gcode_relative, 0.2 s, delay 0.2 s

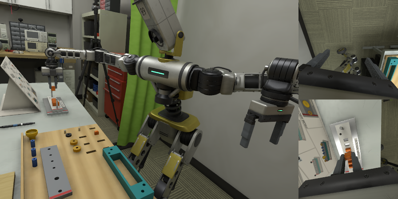R 310 -660 123, 0 1 -100, -97 26 0, 20. L 169 450 206, 0 0 -100, 86 -51 0, 110. Base. Camera 743 481 441, -74 -60 -30, -65 75 11

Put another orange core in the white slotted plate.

T1 G91 G1 X-0.9 Y-1.1 Z-17.5 A0.0 B0.0 C0.0 S9.7
